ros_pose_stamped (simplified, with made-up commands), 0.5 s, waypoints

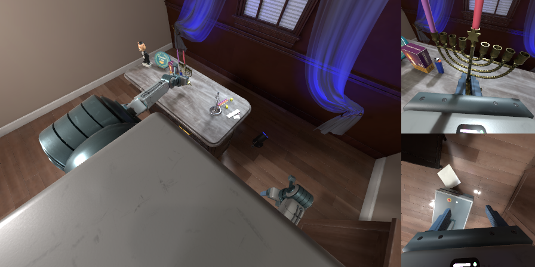R 412 -171 816, 0 11 -99, 36 -93 -10, 82. L 648 696 976, 85 23 -47, 26 -97 1, 9. Camera 103 49 1612, 37 35 -86, 68 -73 0
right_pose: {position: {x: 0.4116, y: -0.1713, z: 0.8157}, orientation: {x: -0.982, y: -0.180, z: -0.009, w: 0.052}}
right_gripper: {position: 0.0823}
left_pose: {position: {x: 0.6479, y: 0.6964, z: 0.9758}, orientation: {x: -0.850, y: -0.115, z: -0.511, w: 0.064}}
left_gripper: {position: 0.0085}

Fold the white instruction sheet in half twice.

right_pose: {position: {x: 0.4093, y: -0.1785, z: 0.8138}, orientation: {x: -0.982, y: -0.191, z: 0.000, w: 0.000}}
right_gripper: {position: 0.0793}
left_pose: {position: {x: 0.6816, y: 0.7410, z: 0.9321}, orientation: {x: -0.848, y: -0.133, z: -0.508, w: 0.073}}
left_gripper: {position: 0.0005}
